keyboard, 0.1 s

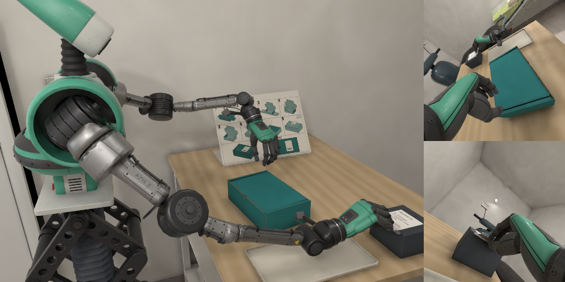R 418 540 785, 84 49 23, 47 -87 13, 0, tips 15 40 124, 21 52 125, 3 52 125, -13 51 122, -28 49 110. L 147 490 1112, -1 100 -3, -55 1 83, 30, tips 15 -25 124, 21 -69 126, 4 -69 125, -12 -70 121, -28 -72 109. Base. Camera 624, -2 35 94, 100 5 0

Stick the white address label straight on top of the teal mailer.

-
